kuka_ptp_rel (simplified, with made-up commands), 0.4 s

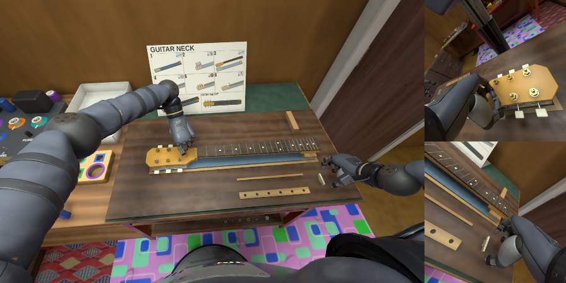R joints -21 111 -42 123 155 27 -47, 334 -457 905, 0 0 -100, 100 -9 0, 36, tips 15 11 125, 15 82 126, 6 43 74, -10 40 66, -22 39 60. L joints 75 4 -99 42 117 -95 -129, 523 45 907, 0 0 -100, 97 26 0, 2, tips 22 -34 107, 18 -57 109, 7 -45 62, -10 -43 56, -22 -42 51. Torso joints 788. Base. Head -9 54. Camera 123 -12 1492, 58 -9 -81, -16 -99 0

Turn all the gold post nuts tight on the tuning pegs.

R: PTP_REL {A1 -0.01, A2 -0.05, A3 0.03, A4 -0.09, A5 -0.01, A6 -0.09, A7 0.00}
R: GRIP(36.4)
L: PTP_REL {A1 -0.01, A2 -0.11, A3 -0.01, A4 -0.18, A5 0.00, A6 -0.04, A7 -0.05}
L: GRIP(5.4)
L: SET_thumb({thumb_x 1.9, thumb_y 24.2, thumb_z 14.5})
L: SET_index({index_x -5.0, index_y -23.6, index_z 16.1})
L: SET_ring({ring_x 0.1, ring_y 1.5, ring_z 0.3})
